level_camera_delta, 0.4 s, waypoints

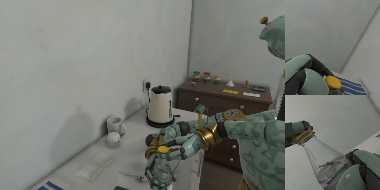R 71 416 402, 63 8 -77, -78 2 -63, 27, tips 9 18 102, 17 58 104, 2 57 106. L 49 322 423, -92 30 26, 28 1 96, 9, tips 13 -25 104, 12 -57 105, 6 -37 56. Camera 552, 0 34 94, 100 1 0

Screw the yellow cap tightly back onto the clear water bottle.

R500499500500500501485t510545478i500467486m502482492 L504502505500576499491t501483494i502517495m500500498
